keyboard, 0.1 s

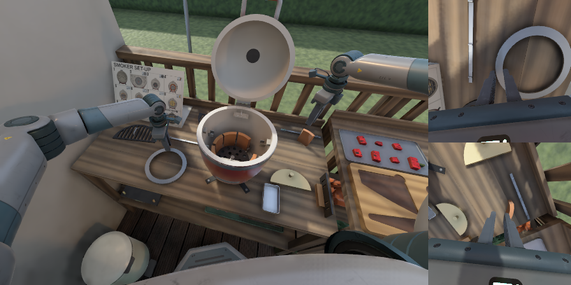R 432 542 542, -1 100 -1, 78 1 63, 20. L -230 681 505, -1 100 0, 1 0 -100, 20. Base. Head -9 52. Camera 724, 0 79 61, 100 0 0

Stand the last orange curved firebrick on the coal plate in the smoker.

R> d5 f12 w6 q2
